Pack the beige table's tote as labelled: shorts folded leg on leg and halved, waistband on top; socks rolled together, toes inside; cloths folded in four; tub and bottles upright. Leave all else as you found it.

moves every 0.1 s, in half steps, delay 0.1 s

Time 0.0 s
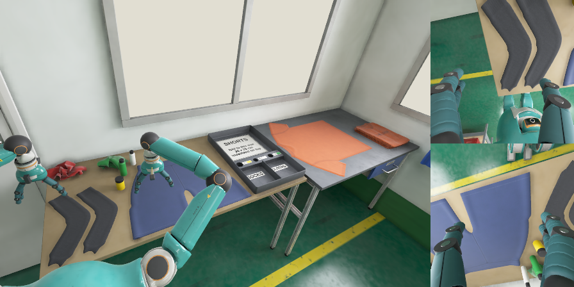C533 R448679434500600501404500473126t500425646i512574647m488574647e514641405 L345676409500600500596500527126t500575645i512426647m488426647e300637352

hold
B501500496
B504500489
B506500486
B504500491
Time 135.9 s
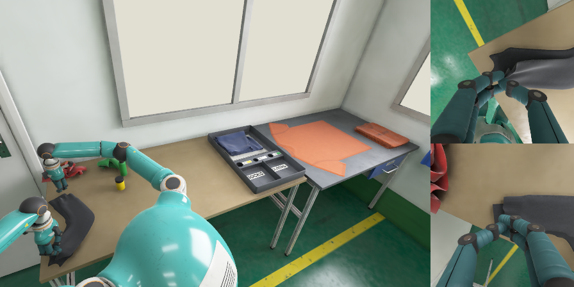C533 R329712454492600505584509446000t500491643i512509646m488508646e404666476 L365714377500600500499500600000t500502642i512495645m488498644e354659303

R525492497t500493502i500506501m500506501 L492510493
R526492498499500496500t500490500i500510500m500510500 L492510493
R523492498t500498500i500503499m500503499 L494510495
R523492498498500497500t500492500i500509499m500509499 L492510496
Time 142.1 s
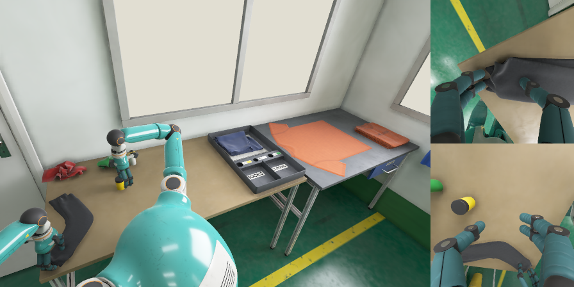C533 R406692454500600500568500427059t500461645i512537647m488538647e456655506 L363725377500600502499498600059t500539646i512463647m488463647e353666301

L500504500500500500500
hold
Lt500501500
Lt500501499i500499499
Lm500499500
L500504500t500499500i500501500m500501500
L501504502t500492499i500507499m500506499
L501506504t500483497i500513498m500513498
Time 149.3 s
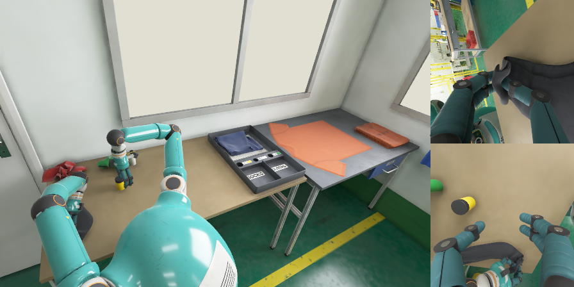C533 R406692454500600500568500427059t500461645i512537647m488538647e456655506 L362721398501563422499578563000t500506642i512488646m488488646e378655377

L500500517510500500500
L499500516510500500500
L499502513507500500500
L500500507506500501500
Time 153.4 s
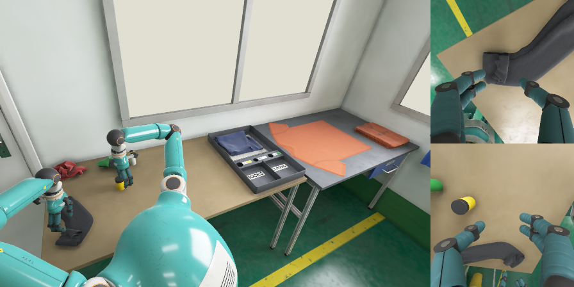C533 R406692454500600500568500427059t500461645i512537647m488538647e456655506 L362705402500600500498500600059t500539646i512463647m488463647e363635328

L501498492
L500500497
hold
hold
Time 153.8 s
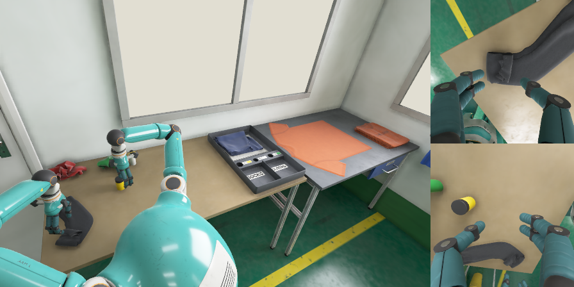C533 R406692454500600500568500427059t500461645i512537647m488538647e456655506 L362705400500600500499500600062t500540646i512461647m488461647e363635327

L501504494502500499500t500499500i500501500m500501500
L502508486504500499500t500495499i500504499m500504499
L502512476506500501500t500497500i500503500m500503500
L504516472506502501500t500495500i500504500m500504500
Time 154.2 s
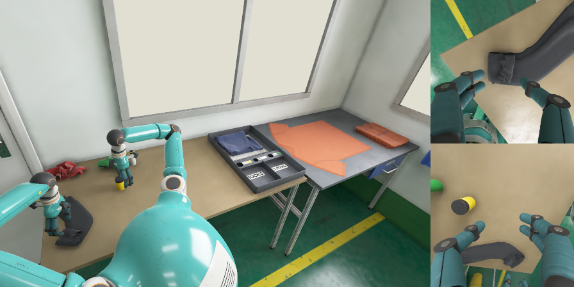C533 R406692454500600500568500427059t500461645i512537647m488538647e456655506 L363707398500600502498498600056t500537645i512464646m488464646e362636323

L504520472507502500500t500487498i500510499m500510499
L503524473509500499500t500495500i500507500m500505500
L503528478507500500500t500495500m500505500
L504530485507500500500t500497501i500504501m500504501
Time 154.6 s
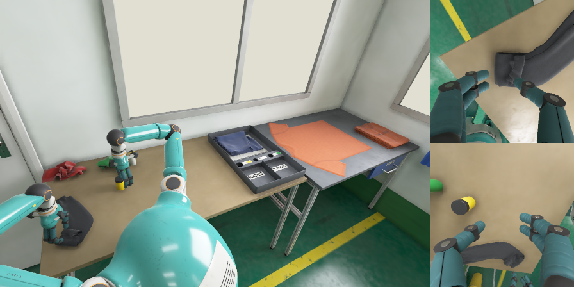C533 R406692454500600500568500427059t500461645i512537647m488538647e456655506 L363712392500600508499492600042t500530645i512471646m488470646e361638314

L501532492i500504500
L499534496t500495500i500505500m500505500
L500536497t500499500i500502500m500502500
L500534500t500494499i500505499m500505499
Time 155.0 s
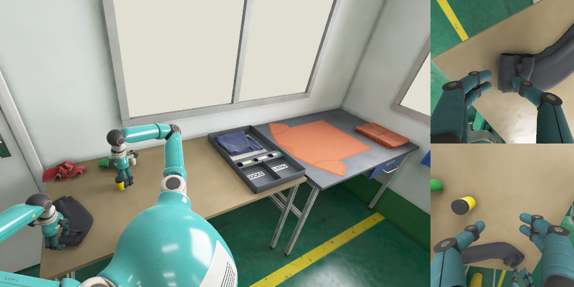C533 R406692454500600500568500427059t500461645i512537647m488538647e456655506 L364719391500599510499490599033t500525645i512475647m488475647e359642313

L500526500t500498500i500503500m500503500
L500516500t500494499i500504499m500505499e500500503
Lt500500501i500501500m500501500
hold
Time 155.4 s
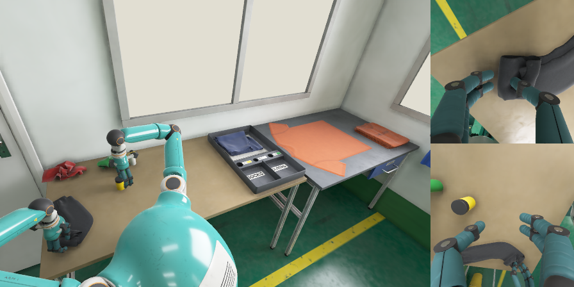C533 R406692454500600500568500427059t500461645i512537647m488538647e456655506 L364723391500599510499490599025t500521645i512478646m488478646e358643314

hold
Lt500501500
hold
L500502500
L500504500
L500506500
hold
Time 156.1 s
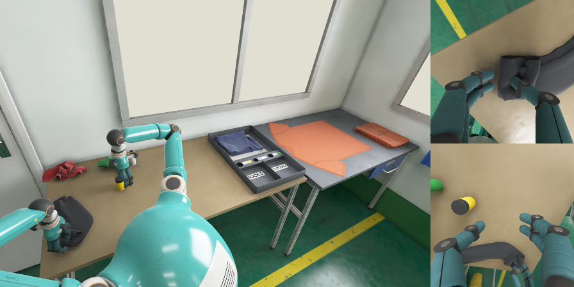C533 R406692454500600500568500427059t500461645i512537647m488538647e456655506 L364724391500599510499490599027t500523646i512478646m488478646e358643314

L500504500
L501504502t500501500
L501506502
hold
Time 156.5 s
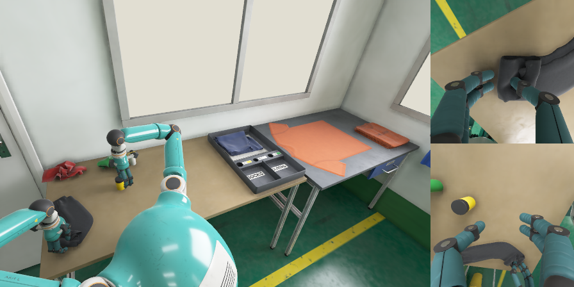C533 R406692454500600500568500427059t500461645i512537647m488538647e456655506 L364725391500599510499490599027t500522645i512478646m488478646e358643314

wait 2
L500504500
Lt500502501
hold
L500502500500500500500
Lt500499500i500502500m500502500
L498504501t500497499
L498504504498500501500t500497500
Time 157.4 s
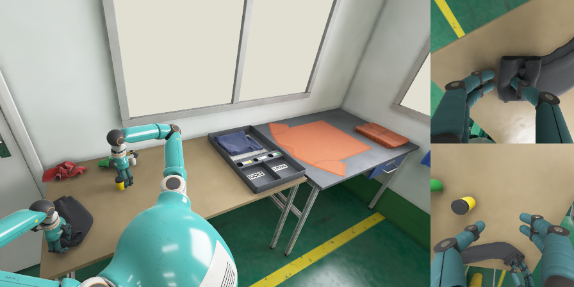C533 R406692454500600500568500427059t500461645i512537647m488538647e456655506 L364725391500599511499489599025t500522645i512479646m488479646e358644314

L501504504t500496499i500502499m500502499
L500504503501500502500t500491497i500507498m500507498
L500504503503500500500t500498501i500503501m500504501
L500504503503500500500t500498501
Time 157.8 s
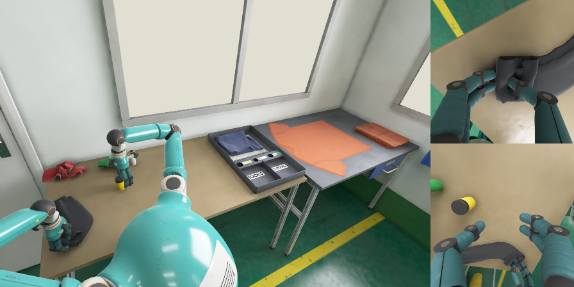C533 R406692454500600500568500427059t500461645i512537647m488538647e456655506 L364725392500599512499488599015t500515643i512484645m488484645e358644315

L500504503503500500500t500500502i500502501m500502501
L500506503t500498500i500503499m500503499
L500506503502500499500t500489496i500511496m500511496
L499506506t500481491i500517493m500517493
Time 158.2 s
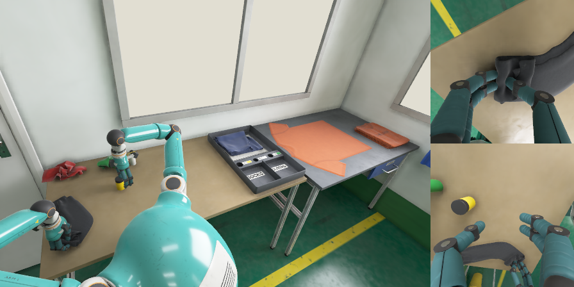C533 R406692454500600500568500427059t500461645i512537647m488538647e456655506 L364725393500599514499486599004t500510643i512489645m488489645e358644314

Lt500481490i500516493m500517493
L500504503t500484492i500513495
L500504503m500513495
L500506503
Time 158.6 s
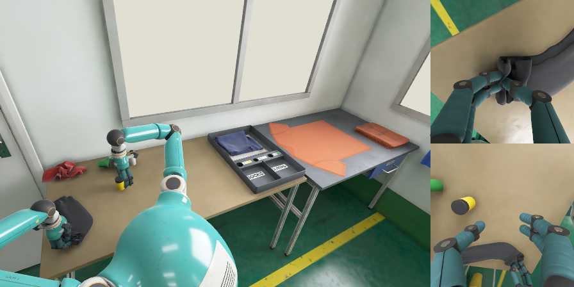C533 R406692454500600500568500427059t500461645i512537647m488538647e456655506 L364725394500599514499486599000t500507642i512492644m488492644e358644315

Li500513495
hold
Lt500485492m500513494
Li500513494
hold
L501506502
hold
L500506500
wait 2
L500500500496500501500
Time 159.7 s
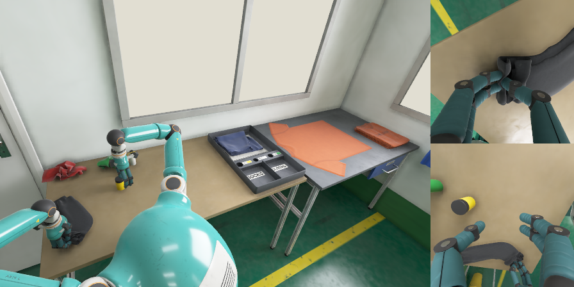C533 R406692454500600500568500427059t500461645i512537647m488538647e456655506 L364725394500599514499486599000t500506642i512492644m488492644e358644315

L500498503490500500500
L500494503484500499500m500513494
L500488503482500499500
L501484504480500500500m500513494
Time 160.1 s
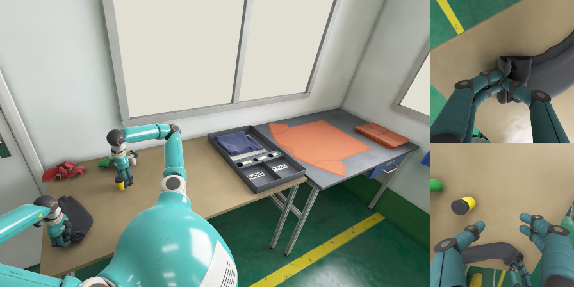C533 R406692454500600500568500427059t500461645i512537647m488538647e456655506 L364723394500600502499498600000t500506642i512492645m488493644e358643321

L499484506480500500500t500485492m500513494
L499486506480500500500
L499488506480500500500i500514494
L500486507480500500500
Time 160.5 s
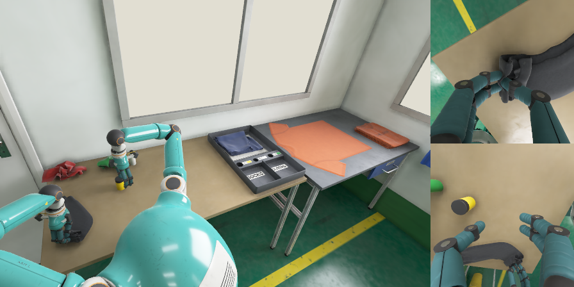C533 R406692454500600500568500427059t500461645i512537647m488538647e456655506 L363720395500599487499513599000t500506642i512492645m488493644e360641330

L500486507480500500500t500485492
L500488510480500500500
L499488513480500500500t500484492m500513494
L499488516480500500500
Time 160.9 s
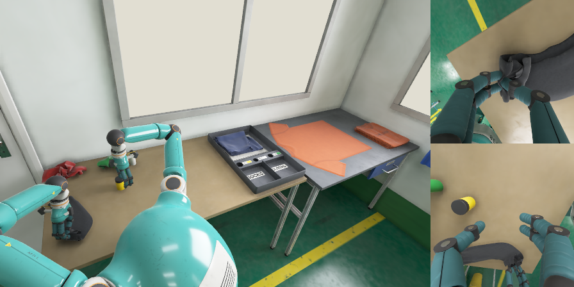C533 R406692454500600500568500427059t500461645i512537647m488538647e456655506 L363717397500596474499526596000t500506642i512492645m488493644e362641340

L500490517480502500500m500514494
L500492517481502501500i500515493
L500494517481500501500t500484491
L499498518480498500500m500515493
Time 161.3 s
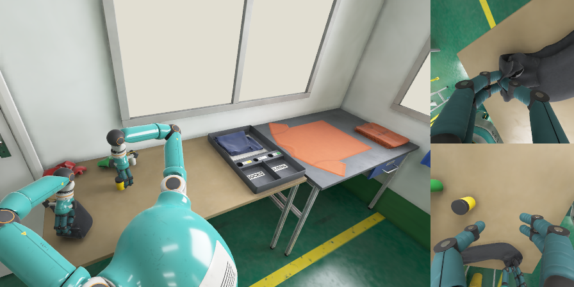C533 R406692454500600500568500427059t500461645i512537647m488538647e456655506 L363715400500592460499540592000t500505642i512492645m488493645e365643352

L499502518480498500500
L500502520482498499500
L501504522482498499500
L498506521480498500500
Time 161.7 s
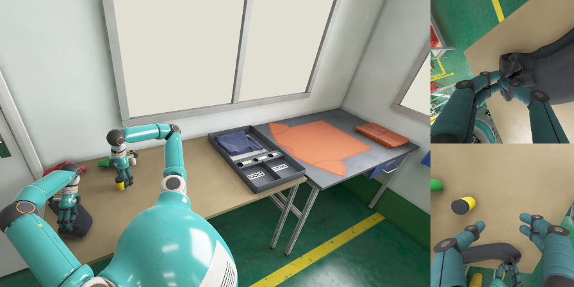C533 R406692454500600500568500427059t500461645i512537647m488538647e456655506 L363715405502585447498553585000t500505642i512492645m488493645e370648364

L498510524480496500500e532534561
L496518528483494500500e538538562
L497524530483494500500e544548564
L497522522487496499500e534548550
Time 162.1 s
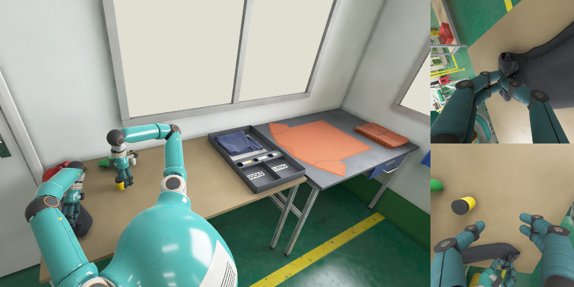C533 R406692454500600500568500427059t500461645i512537647m488538647e456655506 L363719411505575434495566575000t500505642i512492645m488493645e378658378

L498516514493498500500e525530531
L498508507e515512514
Le505502504
hold
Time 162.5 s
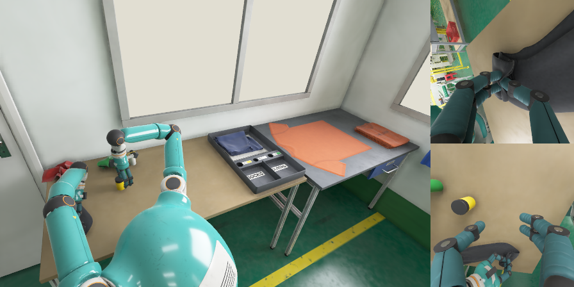C533 R406692454500600500568500427059t500461645i512537647m488538647e456655506 L363721412505574433494567574000t500505642i512492645m488493645e381662382

hold
hold
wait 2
L500498497t500490495i500510495m500510496
Lt500503500i500500499m500499499
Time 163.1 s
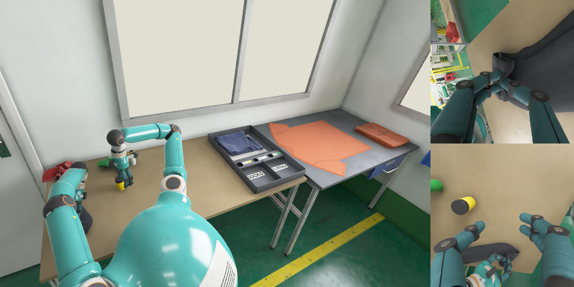C533 R406692454500600500568500427059t500461645i512537647m488538647e456655506 L363721412505574433494567574000t500505642i512492645m488493645e381661382

Lt500510503i500494501m500493501
L502500499t500516503i500489501m500488501
Lt500516503i500488502m500487502
L498498501506498501500t500508501i500493501m500493501
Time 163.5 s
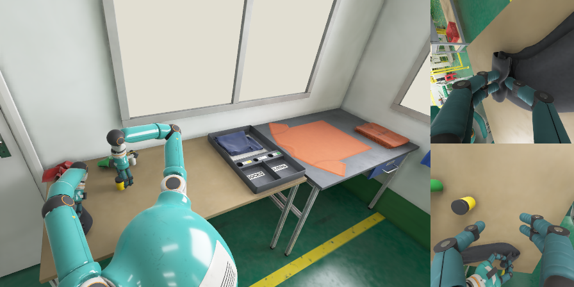C533 R406692454500600500568500427059t500461645i512537647m488538647e456655506 L363720412505574433494567574019t500519645i512483646m488483646e381661381

L499500506510498500500i500497500m500497500
L497502510514498502500m500499500
L497502512517496503500t500501500i500499500m500499500
L497500512521494502500t500501500
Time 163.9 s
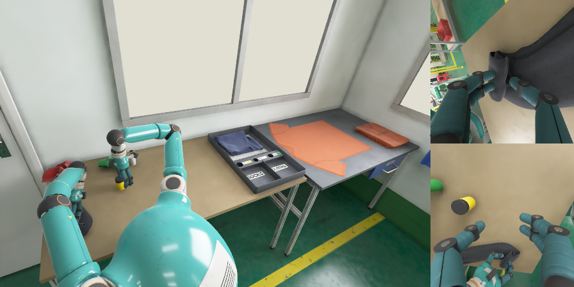C533 R406692454500600500568500427059t500461645i512537647m488538647e456655506 L362721414506580441492560580024t500521645i512480646m488480646e379657378

L497500512521494502500i500499500m500499500
L497500512520494503500
L498500514520494503500
L496498515520494503500
